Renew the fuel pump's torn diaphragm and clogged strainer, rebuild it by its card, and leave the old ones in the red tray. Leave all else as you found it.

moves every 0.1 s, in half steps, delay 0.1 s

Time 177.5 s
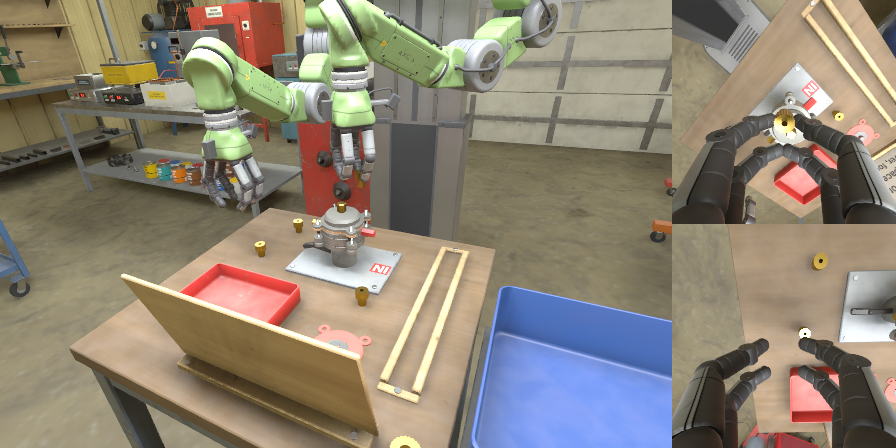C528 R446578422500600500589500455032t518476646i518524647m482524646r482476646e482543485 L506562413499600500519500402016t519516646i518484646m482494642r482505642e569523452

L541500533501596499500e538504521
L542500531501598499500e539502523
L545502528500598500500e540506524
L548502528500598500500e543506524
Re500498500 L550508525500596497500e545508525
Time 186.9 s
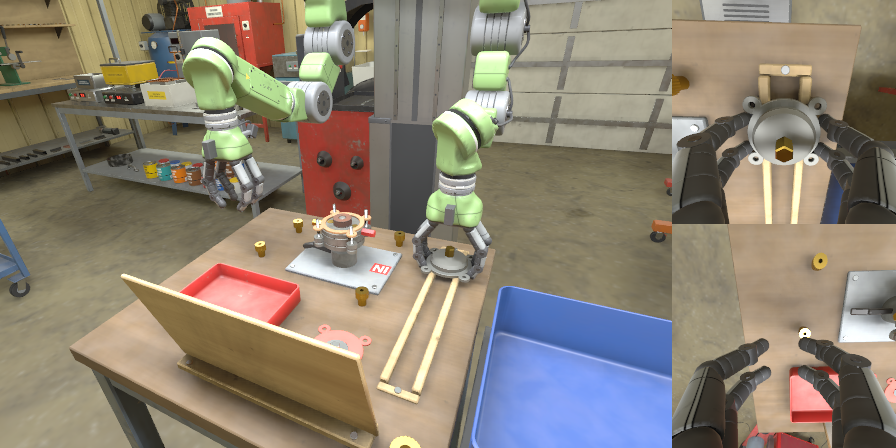C528 R446578422500600500589500455032t518476646i518524647m482524646r482476646e482542485 L550604397500600500589500455075t519546647i518454647m482455647r482545647e584550466

L501452501r500504500
L500438503t499501500
L486432506
L466432510
L444438513
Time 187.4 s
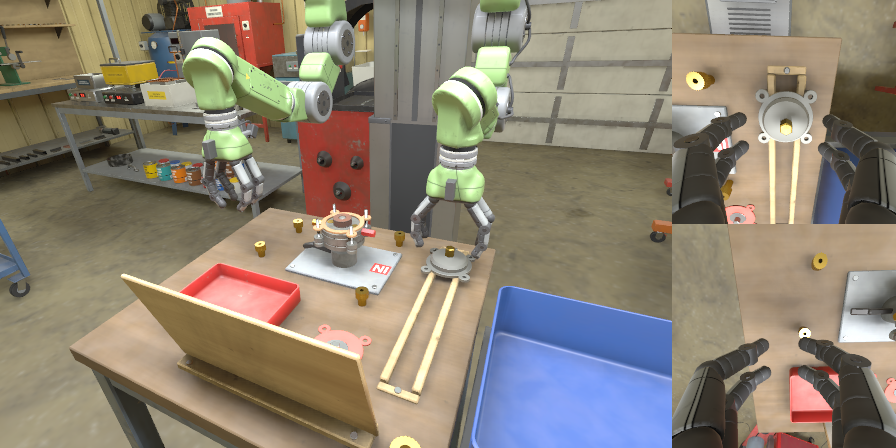C528 R447578422500600500589500455032t518476646i518524647m482524646r482476646e482542485 L547589397500600500589500455085t518551647i518450647m482450647r482550647e582546462

L426444515
L411450519
L403456522
L398458525
L396460523
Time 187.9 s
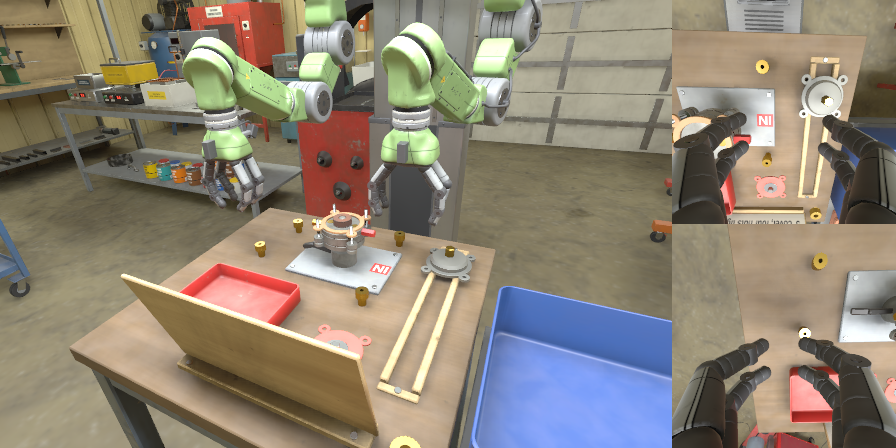C528 R446578422500600500589500455032t518476646i518524647m482524646r482476646e482542485 L527576401501600500589499455085t518551647i518450647m482450647r482550647e576541454

L402470523
L410484520
L434512515
L462538508
L485554505
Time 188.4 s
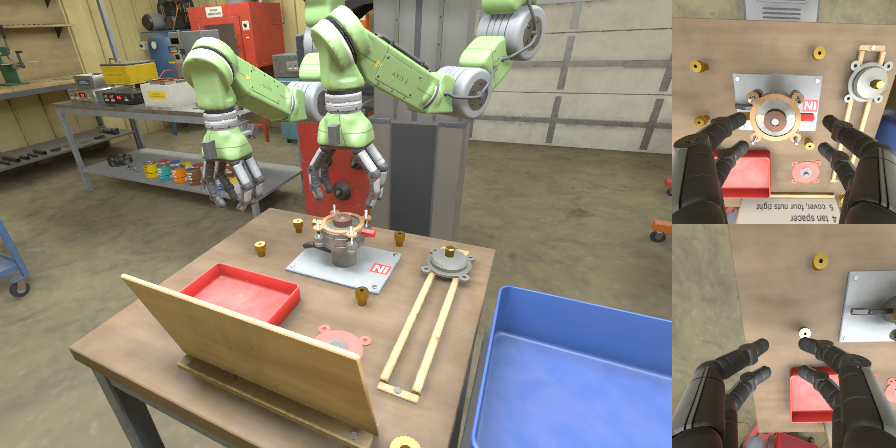C528 R446578422500600500589500455032t518476646i518524647m482524646r482476646e482542485 L501572406501600500589499455085t518551647i518450647m482450647r482550647e561538446

L499556501
L503544500
L503526500
L501512501
hold
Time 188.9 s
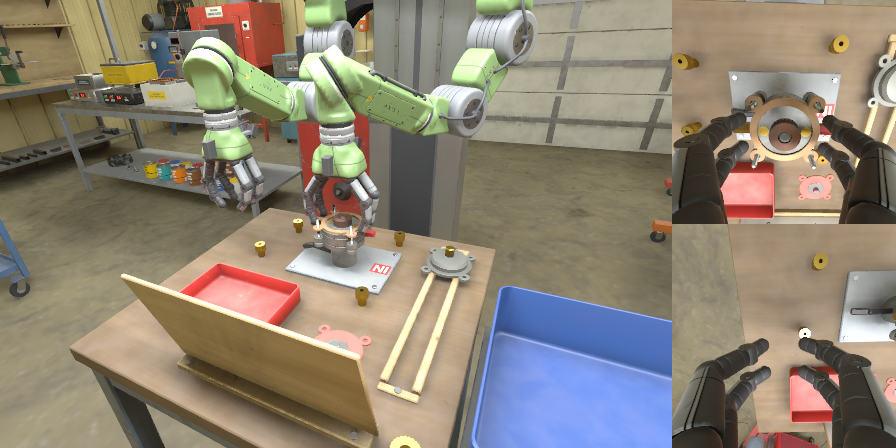C528 R446578422500600500589500455032t518476646i518524647m482524646r482476646e482542485 L500583407500600500589500455085t518551647i518450647m482450647r482550647e561544446

L501498501
Le513458507
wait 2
Lt500496500i500502500m500502500r500497500
Lt500494500i500507500m500507500r500495500
Li500509500m500509500
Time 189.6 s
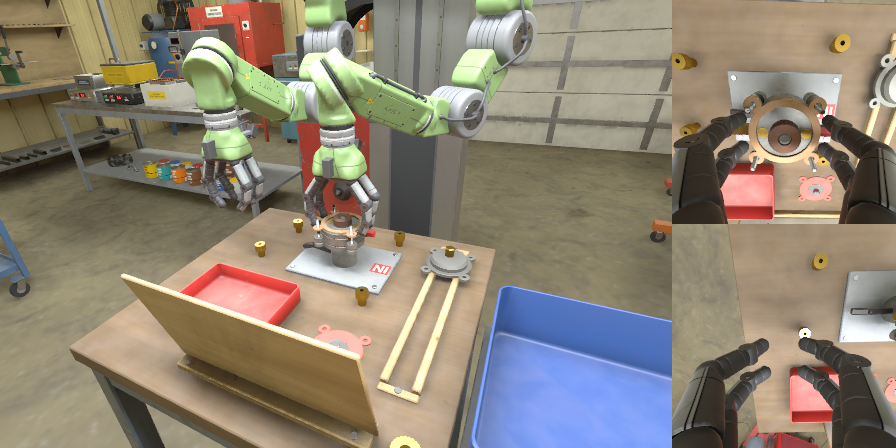C528 R446578422500600500589500455032t518476646i518524647m482524646r482476646e482542485 L500584406500600500589500455082t518549647i518451647m482450647r482549647e562544447

Li500504500m500504500r500495500
Li500504500m500504500r500495500
Lt500503500i500501500m500501500r500499500
Lt500499500i500507499m500507499r500495500
Lt500495500i500511499m500511499r500489499
L504492501i500511499
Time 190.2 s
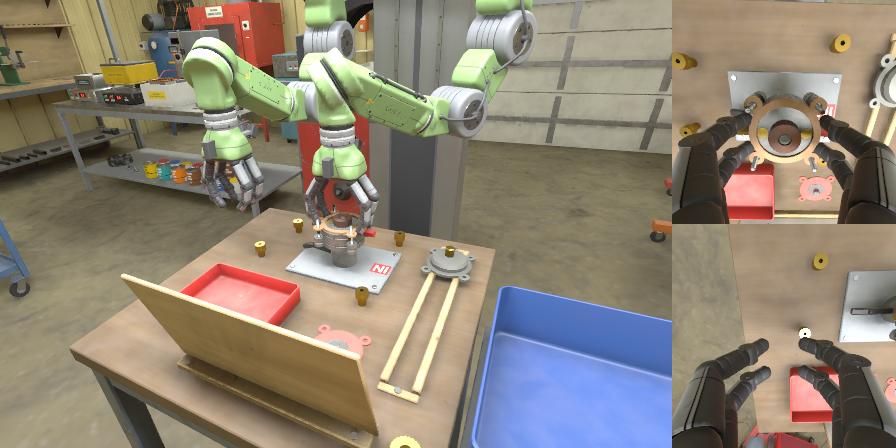C528 R446578422500600500589500455032t518476646i518524647m482524646r482476646e482542485 L500584407500600500589500455072t518546647i518458647m482458647r482545647e562544447

L504486501
L501480501
L501478501
L504478501
L503478500
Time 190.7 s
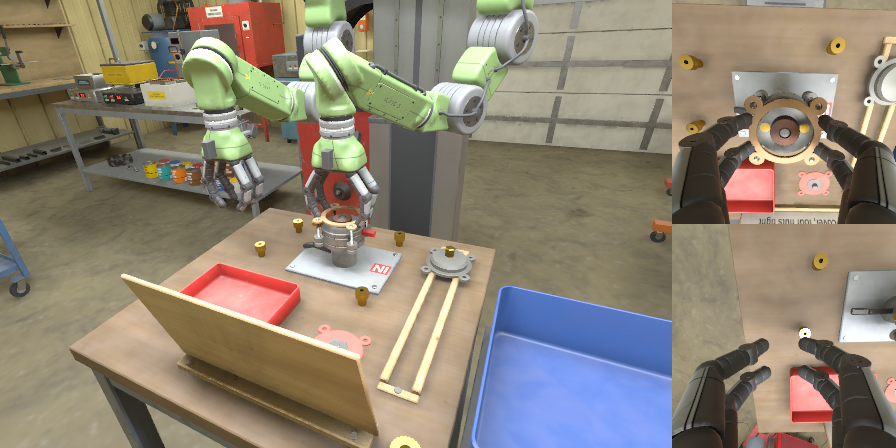C528 R446578422500600500589500455032t518476646i518524647m482524646r482476646e482542485 L500579407500600500589500455071t518545647i518458647m482458647r482544646e561542446

L507478493
L515476481
L528480452
L543488425
L553492408
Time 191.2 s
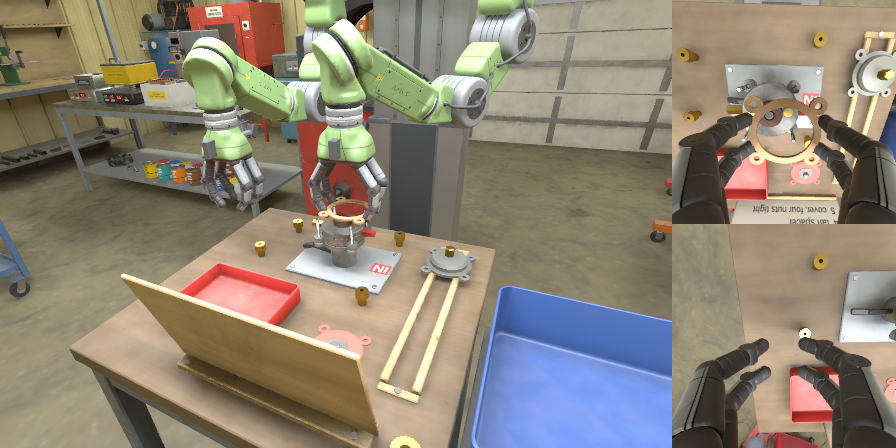C528 R446578423500600500589500455032t518476646i518524647m482524646r482476646e482542485 L504574399500600500589500455071t518545647i518458647m482458647r482544646e561539444

L559496399
L560496395
L560498395
L557508400
L553520408
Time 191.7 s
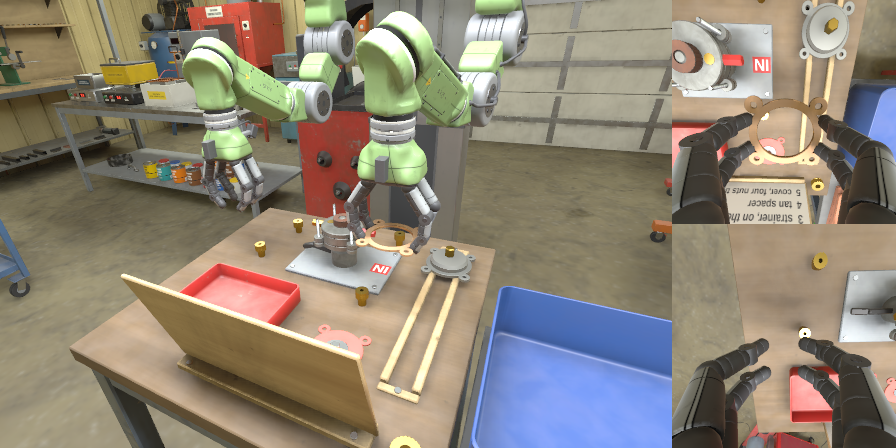C528 R446578422500600500589500455032t518476646i518524647m482524646r482476646e482542485 L520574371500600501589501455071t518545647i518458647m482458647r482544646e562536433

L543542425
L531564447
L516580471
L505584491
L500580503
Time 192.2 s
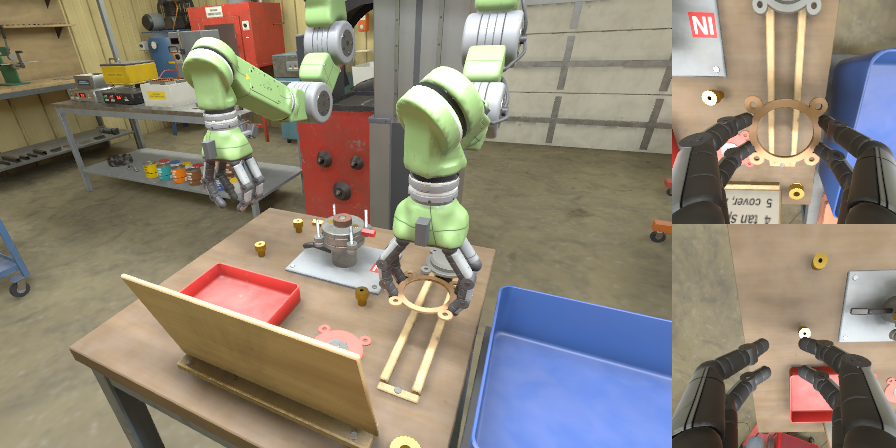C528 R447578422500600500589500455032t518476646i518524647m482524646r482476646e482542485 L529590355500600501589500455071t518545647i518458647m482458647r482544646e563539423

L499570504
L497548503
L499528504
L500514503
L500504503499500501500
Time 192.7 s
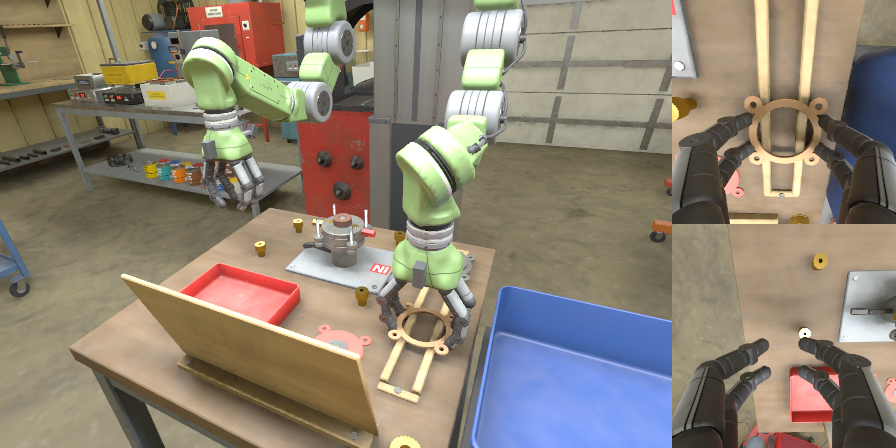C528 R446578422500600500589500455032t518476646i518524647m482524646r482476646e482542485 L529604356500600500589500455071t518545647i518458647m482458647r482544646e564543425

hold
hold
R515496498 Lt500497500i500507500m500507500r500492500
R534494490 Lt500499500i500502500m500502500r500497500
R563492482 L501498501t500501500i500499500m500499500r500501500
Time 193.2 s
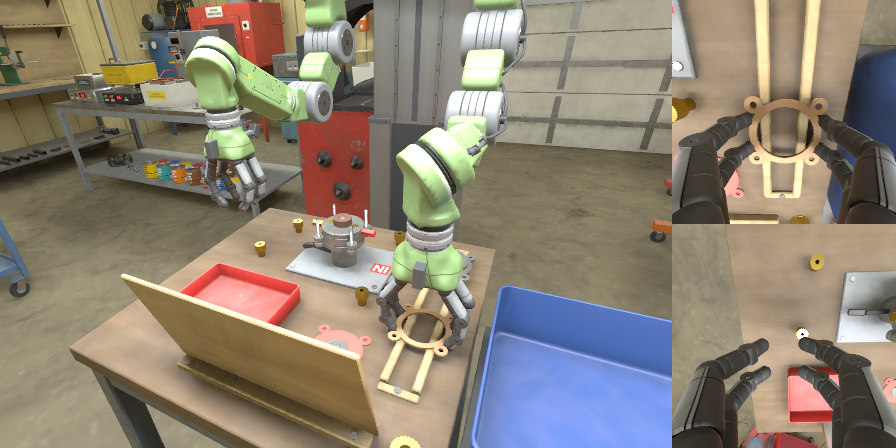C528 R449577422500600500589500455032t518476646i518524647m482524646r482476646e482542485 L529604356500600500589500455072t518545647i518458647m482458647r482544647e564543425

R588488476 Lt500501500i500499500m500499500r500501500
R607486471 Lt500502500i500498500m500498500r500502500
R615484468 L501496501t500503500i500498500m500498500r500502500
R618484465 L501486501t500503500i500497500m500497500r500503500
R618486465 L503474503t500501500i500496500m500496500r500502500
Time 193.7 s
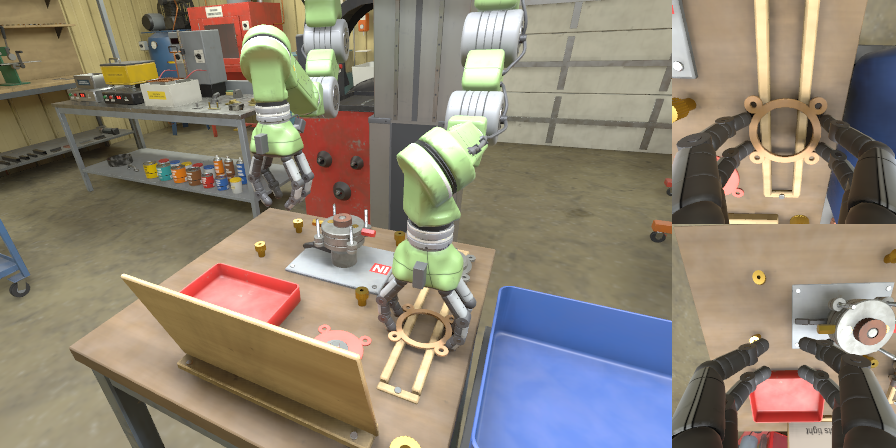C528 R475574414499600500589501455032t518476646i518524647m482524646r482476646e488540485 L529603356500600500589500455077t518548647i518455647m482456647r482547647e564543425

R612488468 L513456515m500496500
R597492473 L527442530
R566502482 L541432547
R538510492 L552428559
R515508498 L552434559
